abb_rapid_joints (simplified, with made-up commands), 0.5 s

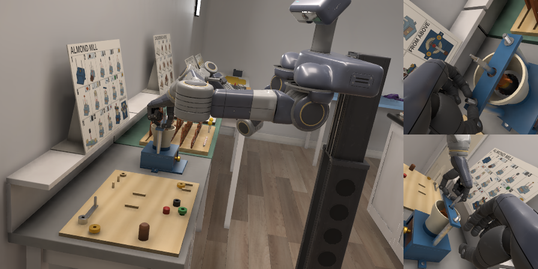R joints 58 48 -28 84 98 -102 -58, 471 -283 216, 22 48 -85, 31 79 53, 20, tips 15 30 124, 21 64 125, 4 64 125, -12 65 122, -28 67 109. L joints 14 90 -88 91 58 -68 52, 520 -61 163, 6 3 -100, -86 50 -3, 6, tips 17 -31 107, 18 -60 109, 7 -44 67, -10 -41 60, -22 -40 54. Torso joints 589. Base. Camera 272 1210 549, 7 -95 -29, -99 -11 13
T_ROB_R: MoveAbsJ [57.9,47.8,-27.7,84.2,97.9,-102.4,-58.1], v10, fine, tool0;
T_ROB_R: g_MoveTo 19.5;
T_ROB_R: Set_thumb [14.6,29.7,124.1];
T_ROB_R: Set_index [21.0,64.4,125.5];
T_ROB_R: Set_middle [4.1,64.0,125.5];
T_ROB_R: Set_ring [-12.4,64.6,121.7];
T_ROB_R: Set_little [-27.6,66.8,109.4];
T_ROB_L: MoveAbsJ [13.8,89.6,-88.0,90.8,57.8,-68.1,51.7], v10, fine, tool0;
T_ROB_L: g_MoveTo 5.7;
T_ROB_L: Set_thumb [17.4,-31.2,106.7];
T_ROB_L: Set_index [18.1,-59.8,108.6];
T_ROB_L: Set_middle [6.8,-44.0,67.4];
T_ROB_L: Set_ring [-10.1,-41.4,60.0];
T_ROB_L: Set_little [-21.5,-40.5,54.3];
Set_torso [589.1];
Set_base [0.0,0.0,0.0];

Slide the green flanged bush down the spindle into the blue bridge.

T_ROB_R: g_MoveTo 19.7;
T_ROB_R: Set_thumb [14.7,29.4,124.2];
T_ROB_R: Set_index [21.0,64.4,124.7];
T_ROB_R: Set_middle [4.1,64.8,124.7];
T_ROB_R: Set_ring [-12.4,64.6,121.8];
T_ROB_R: Set_little [-27.6,67.4,109.2];
T_ROB_L: g_MoveTo 13.3;
T_ROB_L: Set_thumb [17.4,-27.2,106.7];
T_ROB_L: Set_index [17.1,-66.8,107.6];
T_ROB_L: Set_middle [5.8,-43.9,73.9];
T_ROB_L: Set_ring [-10.1,-41.3,64.0];
T_ROB_L: Set_little [-21.6,-39.5,58.5];
Set_base [0.1,0.0,0.0];
